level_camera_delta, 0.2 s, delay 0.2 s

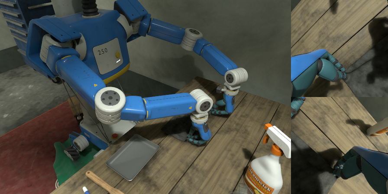R 165 656 590, -43 83 35, 64 55 -53, 0, tips 14 34 125, 22 48 125, 4 47 124. L 311 658 764, -54 72 44, -55 -69 46, 0, tips 15 -34 125, 22 -49 125, 4 -44 124. Base. Camera 685, -4 58 81, 100 6 0

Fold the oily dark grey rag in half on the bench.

R499497501t506544477i495474484m501487493 L499497501500500499500t506456477i496526485m502511493 B500500500
